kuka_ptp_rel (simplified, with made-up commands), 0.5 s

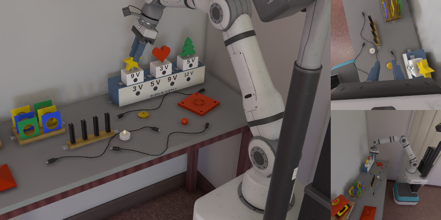R joints 5 31 76 24 71 -86, 683 36 1009, 9 37 -92, 96 -27 -1, 30. Torso joints 391. Camera -496 824 1696, 66 -52 -54, -61 -79 2

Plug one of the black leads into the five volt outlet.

PTP_REL {A1 0.00, A2 -0.03, A3 0.18, A4 0.02, A5 -0.14, A6 -0.06}
SET_torso({t1 -45.3})
